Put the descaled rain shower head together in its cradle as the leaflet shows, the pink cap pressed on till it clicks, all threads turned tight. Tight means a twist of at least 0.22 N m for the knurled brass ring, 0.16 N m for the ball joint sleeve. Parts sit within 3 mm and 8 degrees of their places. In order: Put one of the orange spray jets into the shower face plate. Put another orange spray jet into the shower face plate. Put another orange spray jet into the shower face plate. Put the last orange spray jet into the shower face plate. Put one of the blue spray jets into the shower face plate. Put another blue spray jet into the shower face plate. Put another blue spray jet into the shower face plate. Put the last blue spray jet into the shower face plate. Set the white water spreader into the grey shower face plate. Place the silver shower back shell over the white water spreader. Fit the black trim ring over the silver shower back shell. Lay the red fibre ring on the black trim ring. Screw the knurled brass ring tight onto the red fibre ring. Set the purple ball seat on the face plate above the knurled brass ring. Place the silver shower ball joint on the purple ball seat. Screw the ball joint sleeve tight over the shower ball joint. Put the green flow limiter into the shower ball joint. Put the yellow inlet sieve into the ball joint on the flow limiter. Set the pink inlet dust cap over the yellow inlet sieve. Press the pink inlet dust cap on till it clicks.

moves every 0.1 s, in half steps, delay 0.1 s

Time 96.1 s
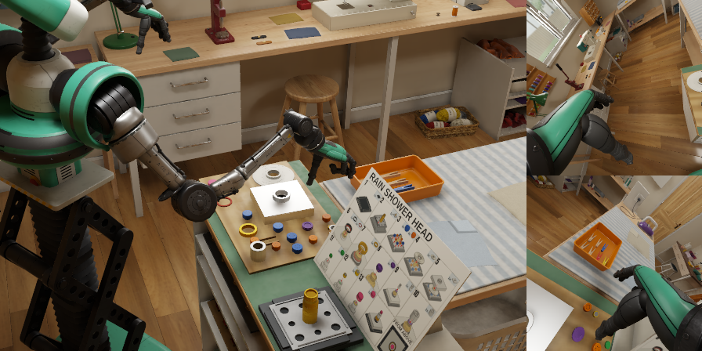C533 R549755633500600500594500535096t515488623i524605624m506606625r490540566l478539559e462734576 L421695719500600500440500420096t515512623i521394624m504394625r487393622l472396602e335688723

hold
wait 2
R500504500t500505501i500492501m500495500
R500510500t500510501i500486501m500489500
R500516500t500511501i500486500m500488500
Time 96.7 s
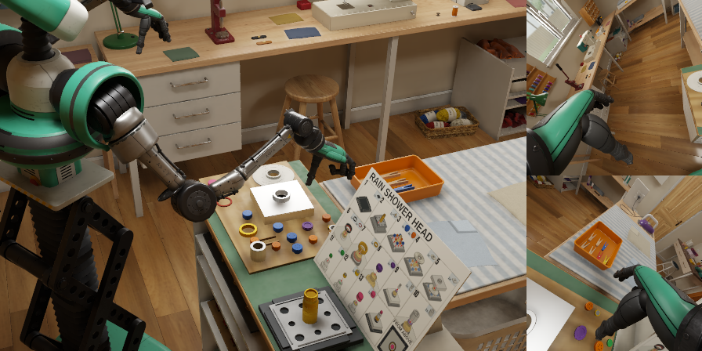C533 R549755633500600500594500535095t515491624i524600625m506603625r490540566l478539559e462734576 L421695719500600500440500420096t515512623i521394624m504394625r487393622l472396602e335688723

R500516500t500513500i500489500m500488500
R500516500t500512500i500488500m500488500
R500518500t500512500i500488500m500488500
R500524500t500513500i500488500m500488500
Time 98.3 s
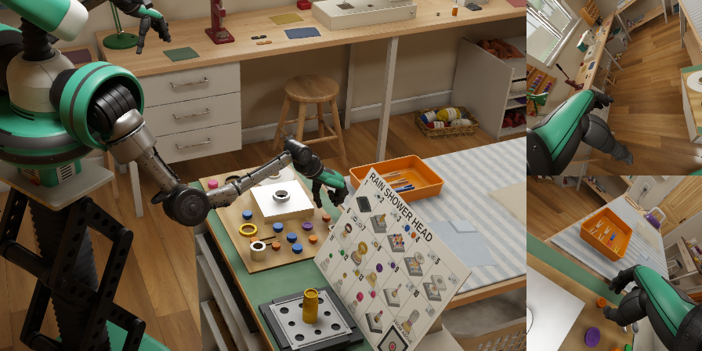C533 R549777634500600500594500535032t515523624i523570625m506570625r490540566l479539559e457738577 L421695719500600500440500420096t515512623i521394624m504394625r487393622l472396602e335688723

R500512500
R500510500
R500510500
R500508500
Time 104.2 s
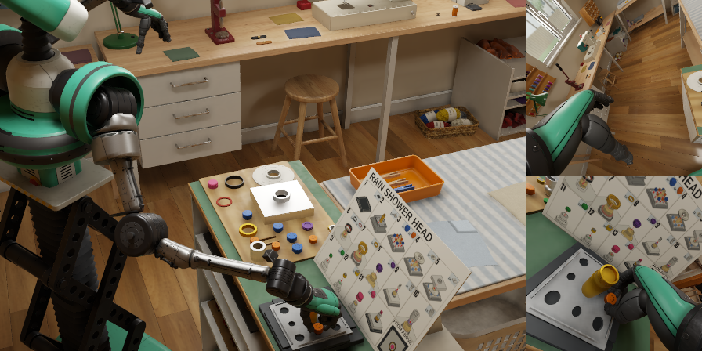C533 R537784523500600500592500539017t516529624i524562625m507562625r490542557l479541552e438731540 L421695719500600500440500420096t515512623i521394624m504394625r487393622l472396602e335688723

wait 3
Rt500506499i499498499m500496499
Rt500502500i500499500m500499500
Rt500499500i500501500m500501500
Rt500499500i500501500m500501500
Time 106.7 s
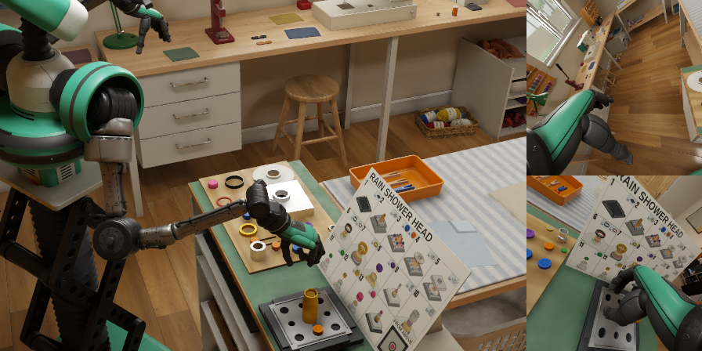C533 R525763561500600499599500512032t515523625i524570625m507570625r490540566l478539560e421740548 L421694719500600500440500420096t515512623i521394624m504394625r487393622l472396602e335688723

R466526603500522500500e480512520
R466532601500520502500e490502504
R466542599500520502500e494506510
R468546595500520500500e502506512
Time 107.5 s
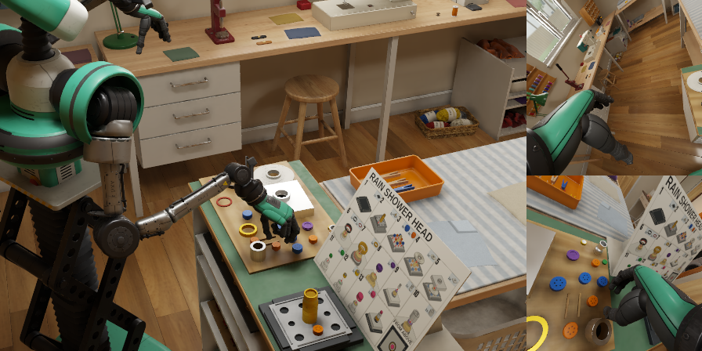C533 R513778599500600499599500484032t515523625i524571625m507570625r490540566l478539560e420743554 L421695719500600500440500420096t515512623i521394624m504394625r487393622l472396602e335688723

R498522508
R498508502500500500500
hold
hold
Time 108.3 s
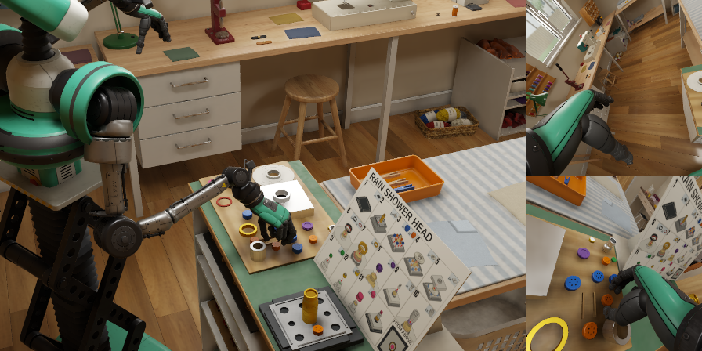C533 R513784601500600500598500483031t515524625i524570625m507570625r490540566l478539560e420744555 L421695719500600500440500420096t515512623i521394624m504394625r487393622l472396602e335688723

R500522500t500506500i500495500m500495500
Rt500506500i500495500m500495500
R500504500t500505500i500495500m500495500
Rt500500499i500495500m499500500
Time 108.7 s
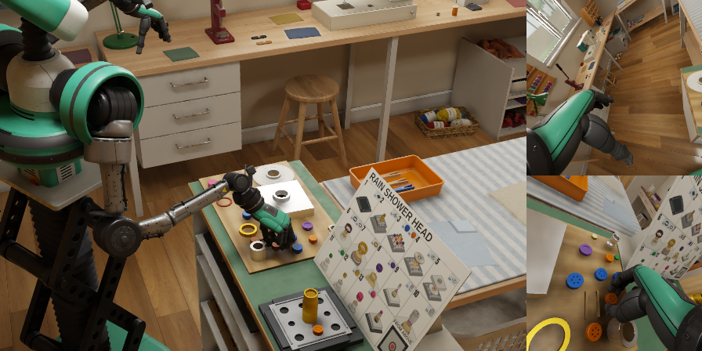C533 R513787602500600500599500483019t516530625i524563626m507564626r490540566l478539560e419744555 L421695719500600500440500420096t515512623i521394624m504394625r487393622l472396602e335688723

Ri500494500
Rt500507498i499499499m500497499
Rt500510498i499499499m500496499r500500497l501501498
Rt501508499i499500499
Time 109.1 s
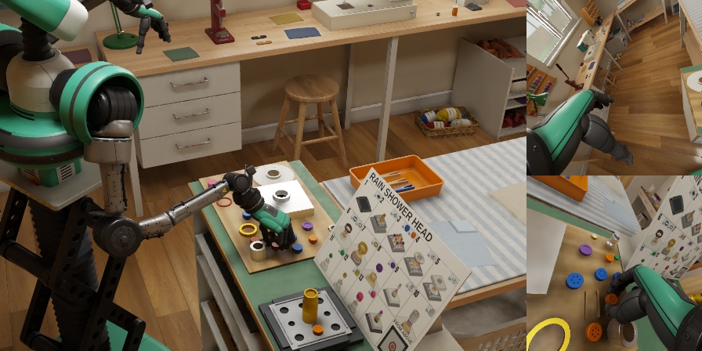C533 R513787602500600500598500483018t515531624i524562625m506564626r490540565l478539559e419744555 L421695719500600500440500420096t515512623i521394624m504394625r487393622l472396602e335688723

R500490500i500498499r500500497l501500497
R500476500i500497499r500501497l500500498
R504458486500504500500l500500498
R507446460500512500500r500501498l500501498
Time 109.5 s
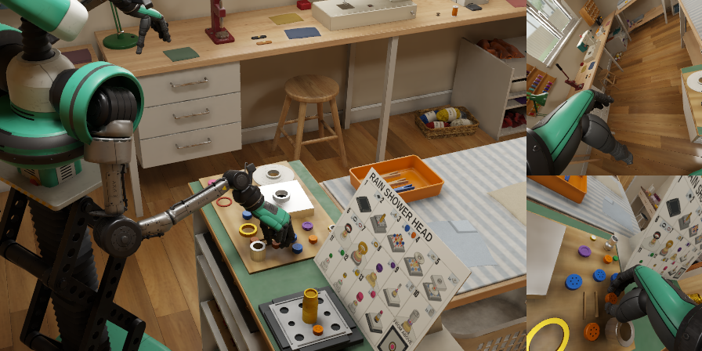C533 R513783601500600500598500482018t516531625i524562625m506564626r490541561l479540556e420744555 L421695719500600500440500420096t515512623i521394624m504394625r487393622l472396602e335688723

R508444432500520500500
R512450410500526500500e496490480
R514456400500530502500e496490480
R516458396500532500500e500490482
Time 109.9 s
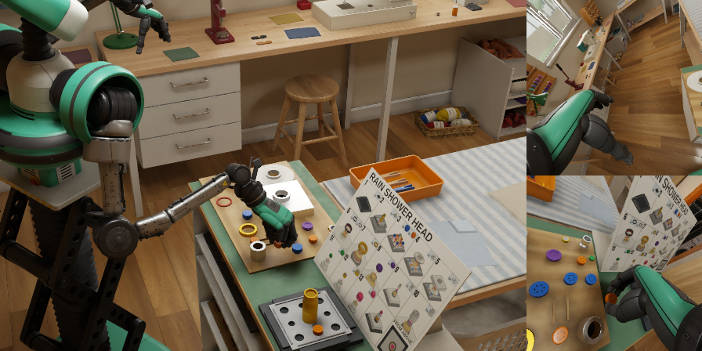C533 R515772584500600500594500466018t516531625i524562625m506564626r490541560l479540555e419742552 L421694719500600500440500420096t515512623i521394624m504394625r487393622l472396602e335688723

R516458396500532500500t500507498m500495498r500500499l500500499
R514458396498532500500t500508498
R514458398498532500500t500506498
R516458398498532500500
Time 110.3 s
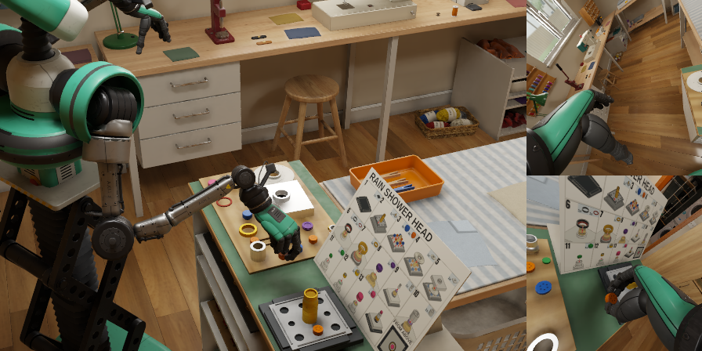C533 R517764563500600500584500446017t516531625i524562625m506564625r490541559l478540554e419741549 L421695719500600500440500420096t515512623i521394624m504394625r487393622l472396602e335688723

R516458396500530500500t500507498i499497499
R516458396500530500500t500508498r499501499
R514466396498532500500t500509498i499497499l500501499e526488483
R514482396498532500500r500501499e526486483
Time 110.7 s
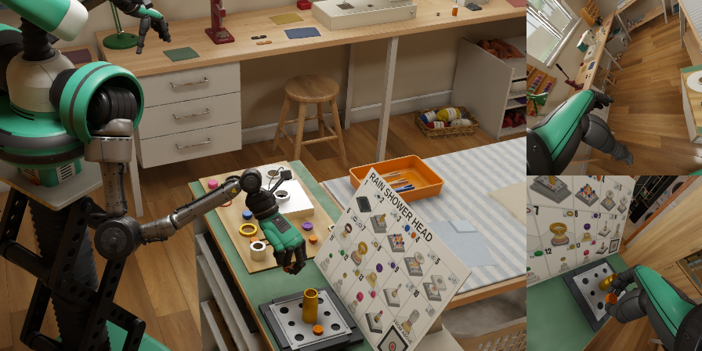C533 R520756542500600501570500429017t515531624i524562625m506564625r490542559l478541554e424739547 L421695719500600500440500420096t515512623i521394624m504394625r487393622l472396602e335688723

R512518414498526500500m500495498e512492490
R509562446498516500500
R503594474498508500500
R500604492
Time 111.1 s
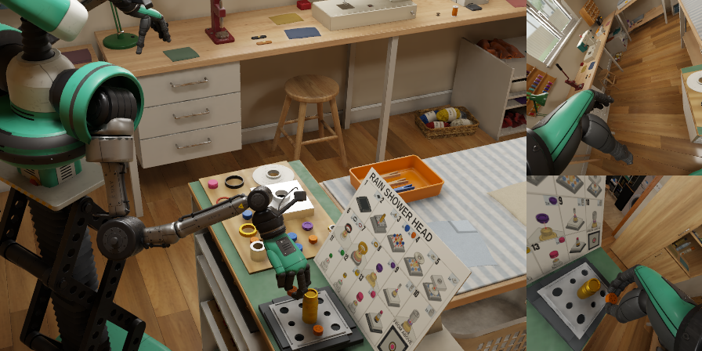C533 R522766529500600500560501420017t515531624i524562625m506564625r490542558l478541553e424739547 L421695719500600500440500420096t515512623i521394624m504394625r487393622l472396602e335688723

R500590500
R500568504
R500538502
R498518502
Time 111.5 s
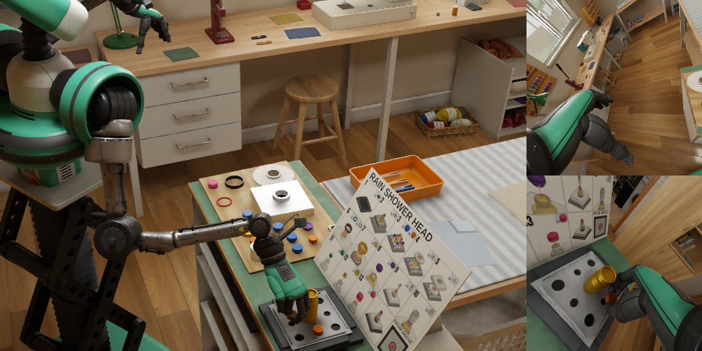C533 R522780529499600500560500420017t515531624i524562625m506564625r490542558l478541553e422741550 L421695719500600500440500420096t515512623i521394624m504394625r487393622l472396602e335688723

hold
hold
R500498500
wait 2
R502504500498500500500
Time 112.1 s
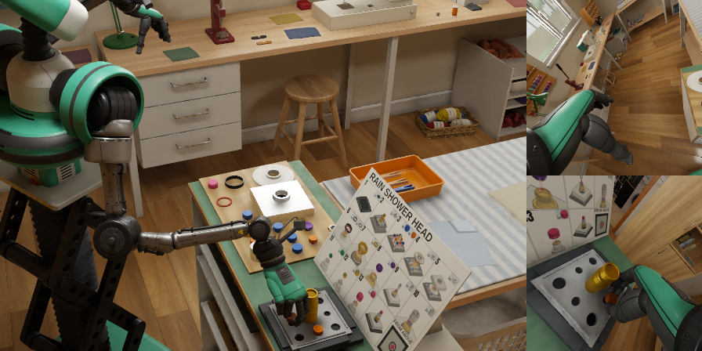C533 R522781529500600500560500420017t515531624i524562625m506564625r490542558l478541553e421741550 L421695719500600500440500420096t515512623i521394624m504394625r487393622l472396602e335688723

R502508502496500500500
R502512502
R500512502
R500512500e500498496
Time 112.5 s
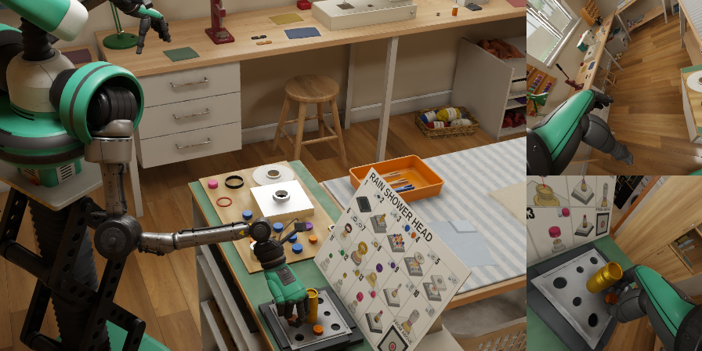C533 R522783530500600498560499420017t515531624i524562625m506564625r490542558l478541553e421742551 L421695719500600500440500420096t515512623i521394624m504394625r487393622l472396602e335688723

R500510500
R500506500
hold
hold
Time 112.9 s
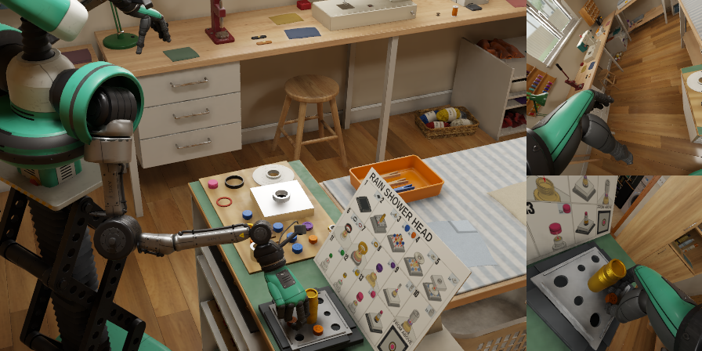C533 R522784530500600498560499420017t515531624i524562625m506564625r490542558l478541553e421741550 L421695719500600500440500420096t515512623i521394624m504394625r487393622l472396602e335688723

hold
Rt500504499i500498500m500497499
Rt501500500i500499500m500499500
Rt500499500i500501500m500501500
Rt500499500i500502500m500502500
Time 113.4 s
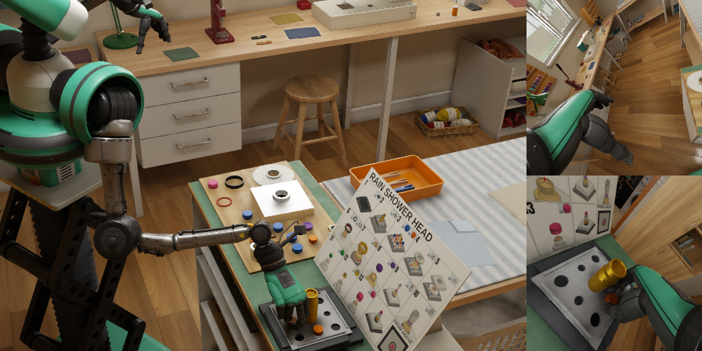C533 R522784530500600498560499420019t516529625i524563625m506564626r490542558l478541553e421741550 L421694719500600500440500420096t515512623i521394624m504394625r487393622l472396602e335688723

Rt500498500i500503500m500503500
Rt500497500i500503500m500503500
R500496500r500499502l500499501
R500490500i500502500r500498503l500499504
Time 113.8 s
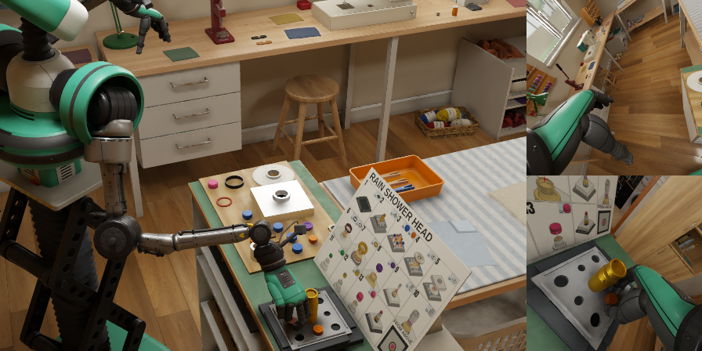C533 R522784530500600498560499420026t516527625i524566625m506568626r490542559l478541553e421741550 L421695719500600500440500420096t515512623i521394624m504394625r487393622l472396602e335688723

R500474500r500498504l500500503
R500458500r500498503l500500503
R500432498t499499500r500499503
R500410500
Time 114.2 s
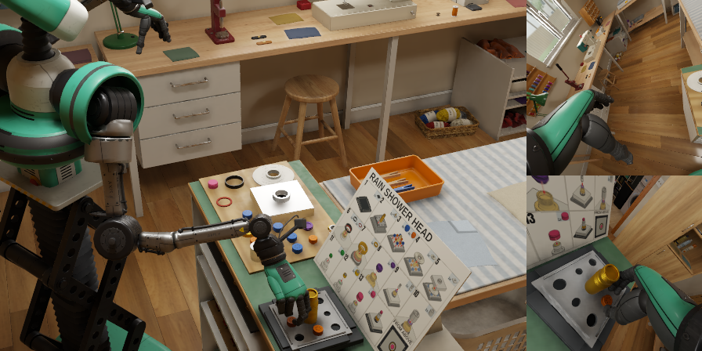C533 R522776530500600498560499420027t515526625i524567625m506568626r490539563l478540557e422741549 L421695719500600500440500420096t515512623i521394624m504394625r487393622l472396602e335688723

R502394510500498502500r500501503l501499502e526486481
R505396526t500498500i500502500m500502500e534484483
R511424558498496502500t500497500i500503500m500503500e540490495
R516458588498492504500
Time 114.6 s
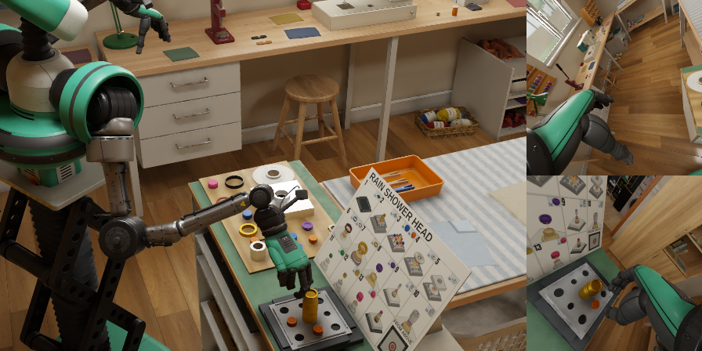C533 R523757535499600498561499421031t515524625i524569625m506570626r490540566l479539559e428738546 L421694719500600500440500420096t515512623i521394624m504394625r487393622l472396602e335688723

R521488608498490504500
R523502611498490504500
R523510613498490504500
R523512611498490504500e547500529
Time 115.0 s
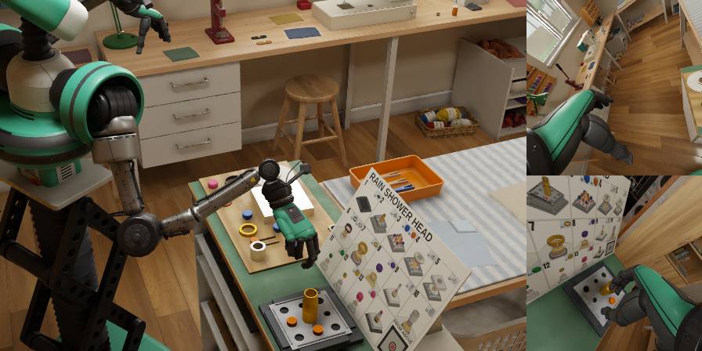C533 R527756557497600496567499425033t515523625i524570625m506571626r490540566l479539559e437739552 L421695719500600500440500420096t515512623i521394624m504394625r487393622l472396602e335688723

R523510611498490502500
R523512611498490502500
R523510613500490502500
R523512611498490504500
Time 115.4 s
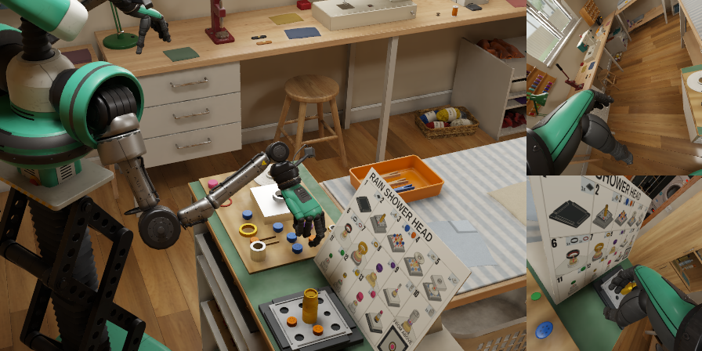C533 R532759579495600494572499430033t515523625i524570625m506571626r490540566l479539559e446739560 L421694719500600500440500420096t515512623i521394624m504394625r487393622l472396602e335688723

R521512612498490504500
R521516610498490502500e543492557
R520532604500490500500e533494553
R518554588500492502500
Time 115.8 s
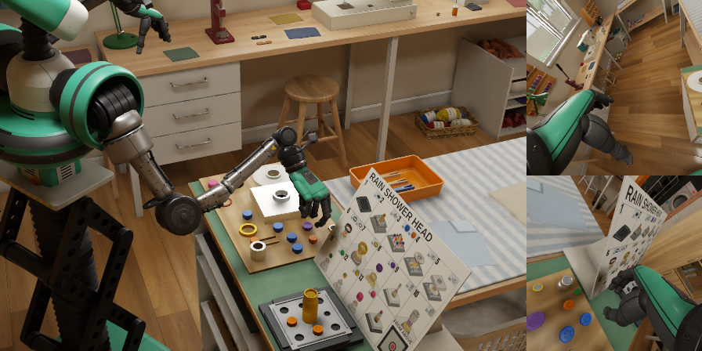C533 R537762601494599492576499435033t515523625i524570625m506571626r490540566l479539559e455738571 L421694719500600500440500420096t515512623i521394624m504394625r487393622l472396602e335688723

R509578558500494502500
R505588530
R500578508
R498554500
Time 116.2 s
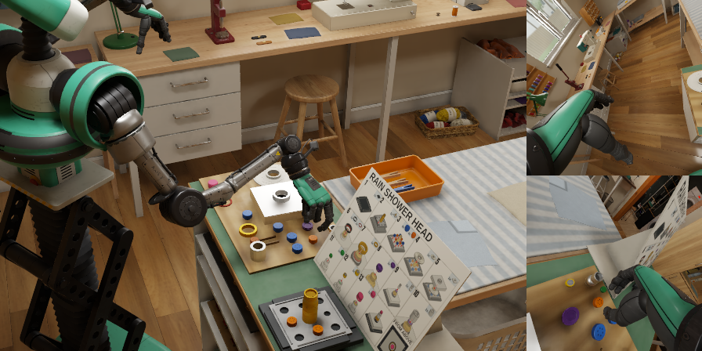C533 R539778610493599491578500437033t515523625i524570625m506571626r490540566l479539559e455739577 L421695719500600500440500420096t515512623i521394624m504394625r487393622l472396602e335688723

R498526498
hold
R500500500
hold
hold
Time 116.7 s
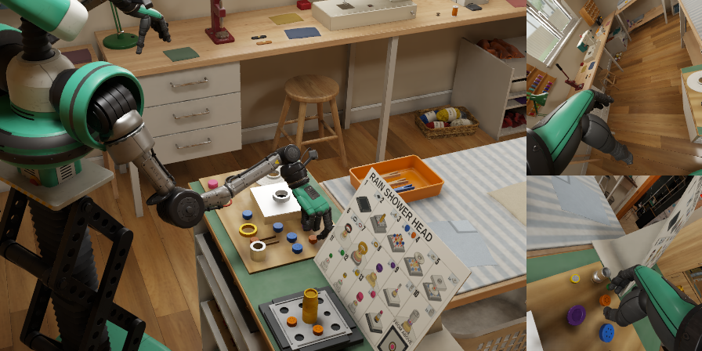C533 R539782609493599492578500437033t515523625i524570625m506571626r490540566l479539559e454740577 L421695719500600500440500420096t515512623i521394624m504394625r487393622l472396602e335688723

R502510500
R502522500t500505500i500497500m500497500
R500526500t500507500i500495500m500494500
R500522500i500495500
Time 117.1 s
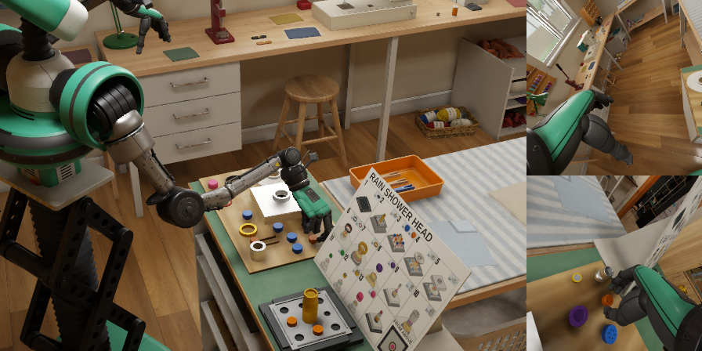C533 R539785609493599492578500437026t515527625i524568625m506568626r490540566l479539559e454740578 L421695719500600500440500420096t515512623i521394624m504394625r487393622l472396602e335688723

R500514500t500506500i500495500m500494500
Rt500505500i500495500m500494500
Rt500500499i500495500m500499500
Rt500500499m500500499
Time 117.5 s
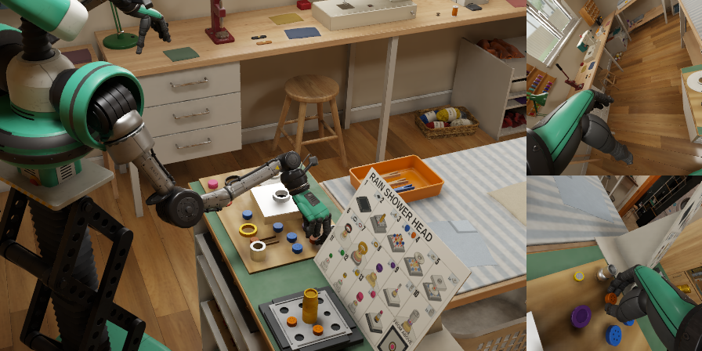C533 R539787609493599492578500437019t515529625i524562626m506564626r490540566l479539559e453740578 L421694719500600500440500420096t515512623i521394624m504394625r487393622l472396602e335688723

Rt501508498i499499499m500496498r500500499
Rt501511498i499499499m500495498r500500497l500500498
Rt501509498m500496499
R498490500t500507499i500497499r500500497l500500497
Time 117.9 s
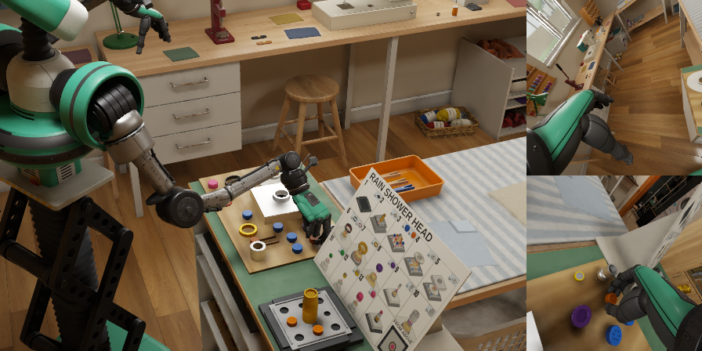C533 R539787609493599492578500437018t515531624i524563625m506564626r490540564l479539558e453740578 L421695719500600500440500420096t515512623i521394624m504394625r487393622l472396602e335688723

R500476500r500500497
R500452496l500501498
R498428492500498500500
R487420470500496500500r500501499
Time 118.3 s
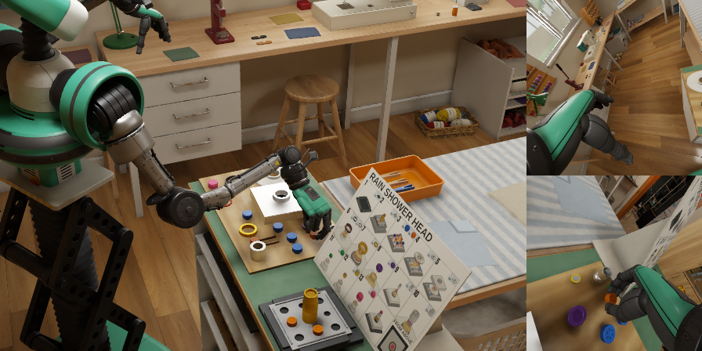C533 R539779609493599492578500438018t515531625i524562625m507564626r490540561l478540555e454740577 L421695719500600500440500420096t515512623i521394624m504394625r487393622l472396602e335688723

R473432441500492500500e482498436
R464454415500490502500t501508497m500495498r499501499l501500499e466500415
R464468401500486502500t501509497m500494498r499501498
R474480397500486502500i499497499l500500498
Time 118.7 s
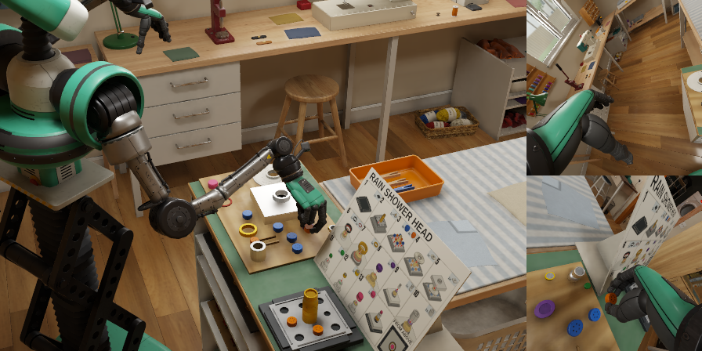C533 R532768594494599491582500443017t515531624i524562625m507564626r490541560l479541554e448739562 L421695719500600500440500420096t515512623i521394624m504394625r487393622l472396602e335688723

R489490392500486500500r500501498
R507500392500486500500m499494498l500501499
R521510393500488500500
R530514395500488500500
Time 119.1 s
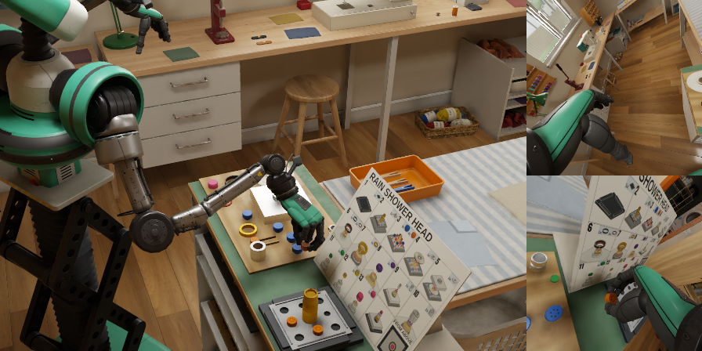C533 R532767573495599491587500452017t515531624i524562625m506564626r490542558l478541553e439737550 L421694719500600500440500420096t515512623i521394624m504394625r487393622l472396602e335688723

R534518395500488500500e487478460
R536516395500486500500
R536516397500488500500
R534524403500488498500
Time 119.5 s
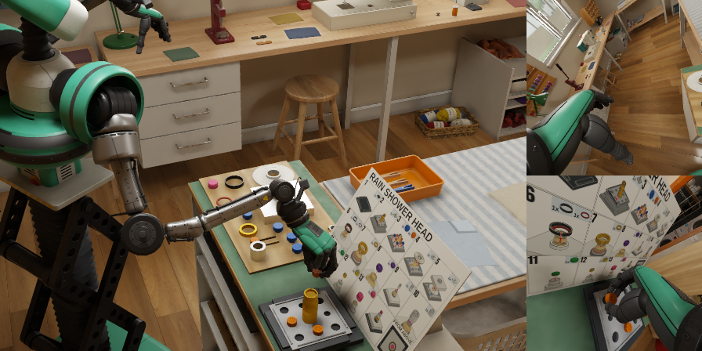C533 R539771551495599491591501460017t515531624i524562625m506564626r490542558l478542553e437733543 L421694719500600500440500420096t515512623i521394624m504394625r487393622l472396602e335688723

R530536415500490498500
R521544439500492498500
R511544468
R504532490t499508498
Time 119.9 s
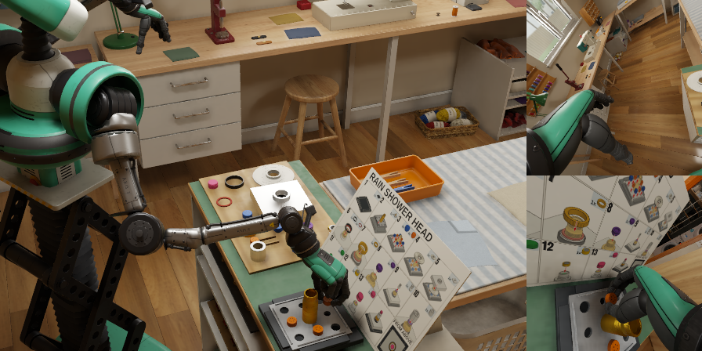C533 R544778538496600491594501465017t515531624i524562625m506564626r490542558l478542553e438731541 L421694719500600500440500420096t515512623i521394624m504394625r487393622l472396602e335688723

R500516500
hold
hold
hold
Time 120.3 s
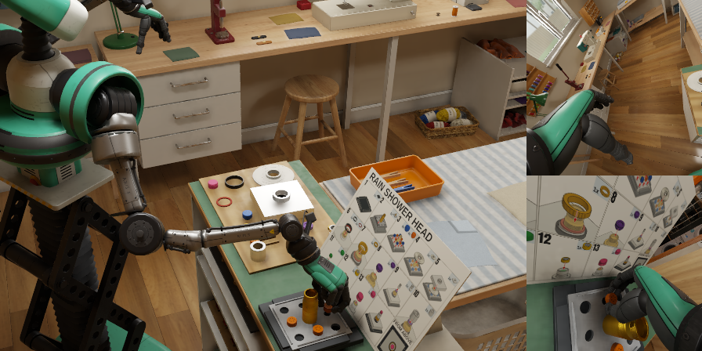C533 R544780538496599491594500465017t515531624i524562625m506564626r490542558l478542553e438732541 L421695719500600500440500420096t515512623i521394624m504394625r487393622l472396602e335688723

R498506502496500498500
R496510504494500498500
R496514504
R498514502498500498500
hold
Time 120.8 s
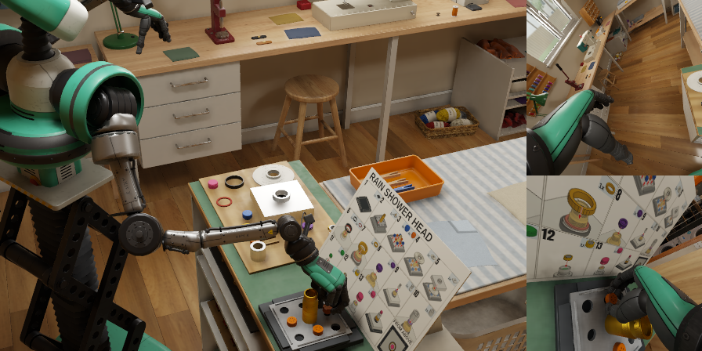C533 R543783539497599488594498465017t515531624i524562625m506564626r490542558l478542553e437733542 L421695719500600500440500420096t515512623i521394624m504394625r487393622l472396602e335688723

hold
hold
Rt500506499i500498500m500495499
Rt500502500i500499500m500498500
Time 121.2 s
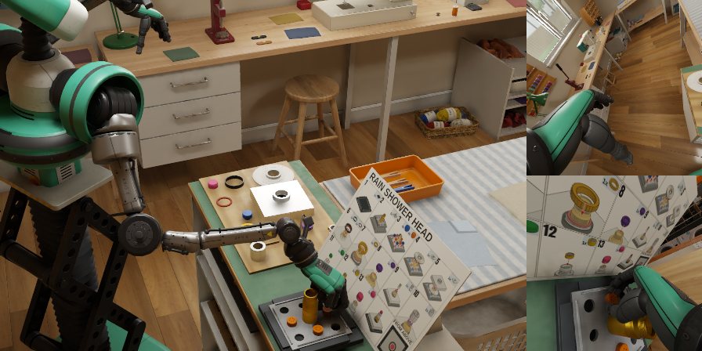C533 R543784539498599487594498465018t515530625i524562625m506564626r490542558l478542553e437733542 L421694719500600500440500420096t515512623i521394624m504394625r487393622l472396602e335688723

Rt500499500i500501500m500501500
Ri500502500
Rt500499500i500502500m500502500
Rt500498500i500503500m500503500
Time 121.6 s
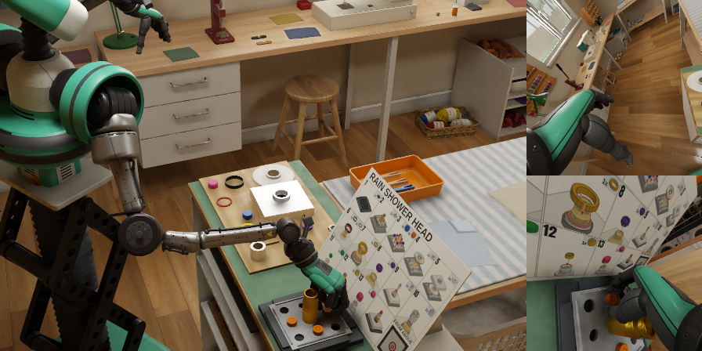C533 R543783539498599487594498465021t514529625i524563625m506565626r490542558l478542553e437733542 L421695719500600500440500420096t515512623i521394624m504394625r487393622l472396602e335688723

R500496500t500497500i500504500m500503500
R500490500i500504500
R498474502i500504500
R496460506500496500500t500499499i500502500m500501499r500500502l500498502e498488484
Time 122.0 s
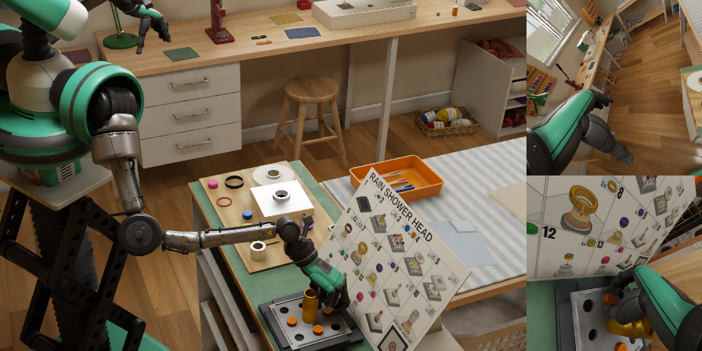C533 R543781539498599487594497465027t514526625i524568625m506568626r490542558l478542553e436733542 L421695719500600500440500420096t515512623i521394624m504394625r487393622l472396602e335688723

R483448524500486500500t501497499i500503500m500503499r500500504l500498504
R467446545500476500500t501497500l500500503
R453464563500468502500r500500503l500500503
R448486573502462502500
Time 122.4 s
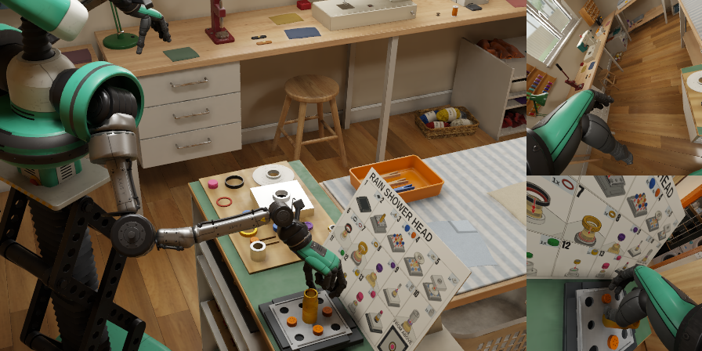C533 R538772546500599487598497479033t515523624i524571625m506571625r490542562l478540556e431731538 L421694719500600500440500420096t515512623i521394624m504394625r487393622l472396602e335688723

R446502577502458502500r500500502
R446504577502458502500r500500502l501500501
R446504577502460502500l501500501
R446504577502460502500r500499501l501500501e470486481
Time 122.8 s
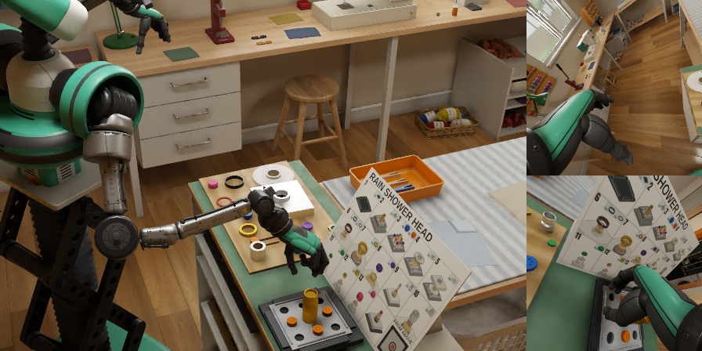C533 R527772562503599488600498507033t515523624i524571625m506571625r490542564l478540558e423730535 L421695719500600500440500420096t515512623i521394624m504394625r487393622l472396602e335688723

R446504577502458502500r500499501
R446504577502458502500l500499501
R446504577502460502500r500499501
R446504577502460502500
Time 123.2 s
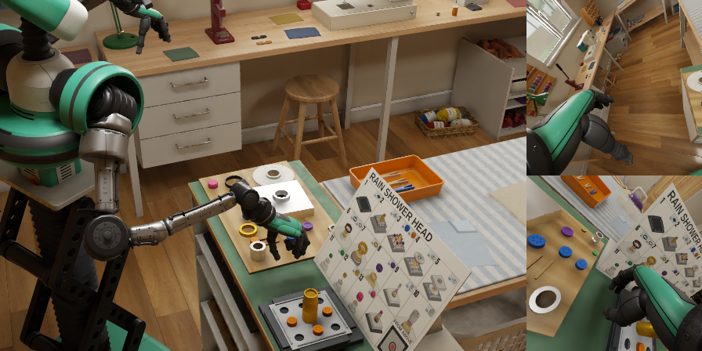C533 R517773578505599489594499535033t515523624i524571625m506571625r490541565l478539559e419727532 L421694719500600500440500420096t515512623i521394624m504394625r487393622l472396602e335688723

R446504577502460502500
R448502577502458502500
R448502575500458502500
R448504575500460502500
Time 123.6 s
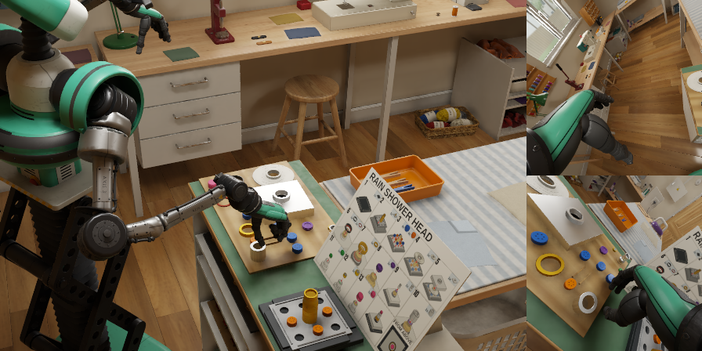C533 R507773594507599491580500560033t515523624i524571625m506571625r490540566l478539560e419725530 L421694719500600500440500420096t515512623i521394624m504394625r487393622l472396602e335688723

R450514571502462502500
R455526563502468502500
R471536541502478502500
R486538518
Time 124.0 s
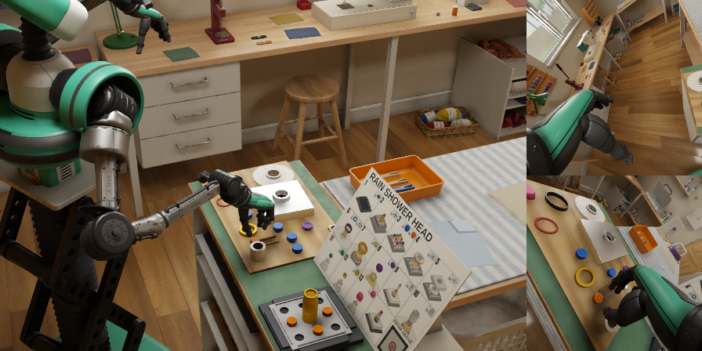C533 R498778607508599493565500576033t515523624i524571625m506571625r490540566l478539560e422724530 L421695719500600500440500420096t515512623i521394624m504394625r487393622l472396602e335688723

R498526504
R500512500500500500500
hold
hold
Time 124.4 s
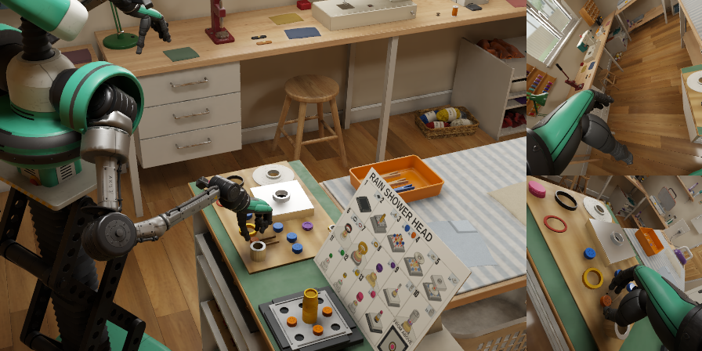C533 R498782607508599493564500577033t515523624i524571625m506571625r490540566l478539560e422725530 L421694719500600500440500420096t515512623i521394624m504394625r487393622l472396602e335688723

hold
R500510498
R502522498t500503500i500498500m500497500
R502526498t500505500i500496500m500495500
R500522500t500505500i500496500m500495500
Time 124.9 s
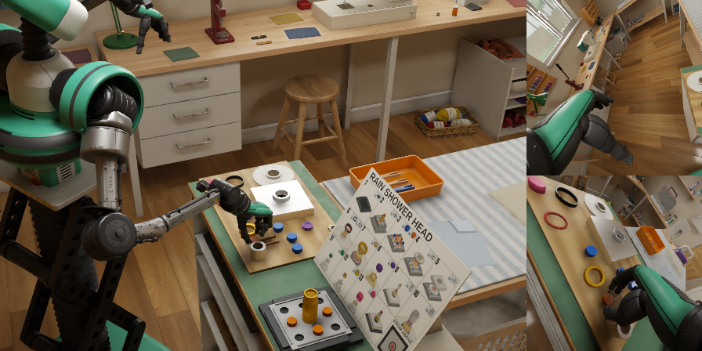C533 R498785607508599493564500577028t515525624i524569625m506568625r490540566l478539560e422726531 L421695719500600500440500420096t515512623i521394624m504394625r487393622l472396602e335688723

R498514500t500505500i500496500m500495500
Rt500504500i500496500m500495500
R500500500t500504500i500496500m500495500
Rt500499500i500496500m501500500
